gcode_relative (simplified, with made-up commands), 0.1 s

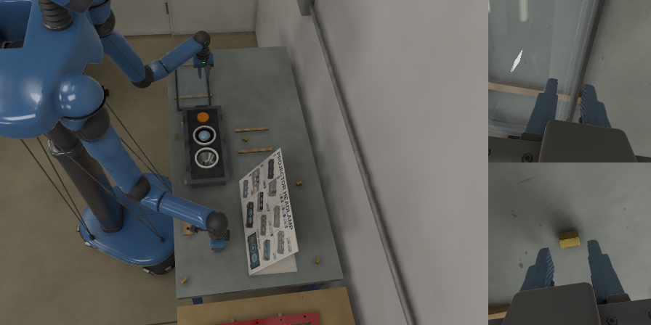R 429 -422 49, 0 0 -100, -8 -100 0, 40. L 441 431 95, 0 -2 -100, 100 1 0, 28. Base. Camera 382 -954 1587, 11 50 -86, 99 -13 6

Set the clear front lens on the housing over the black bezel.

T2 G91 G1 X-0.1 Y16.2 Z-8.0
